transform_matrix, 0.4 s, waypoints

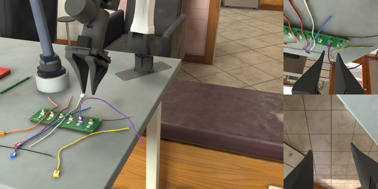R 394 -296 124, 5 -1 -100, -8 100 -2, 75. L 214 28 71, 36 -47 -80, 77 63 -2, 24. Camera 881 -246 440, -74 48 -48, 55 84 0
right matrix: -0.996 -0.080 0.046 0.394 -0.081 0.997 -0.012 -0.296 -0.045 -0.016 -0.999 0.124; gripper: 0.075
left matrix: -0.519 0.773 0.365 0.214 0.615 0.634 -0.470 0.028 -0.594 -0.019 -0.804 0.071; gripper: 0.024

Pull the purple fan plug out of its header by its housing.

left matrix: -0.505 0.789 0.351 0.235 0.647 0.615 -0.452 0.000 -0.572 -0.001 -0.820 0.036
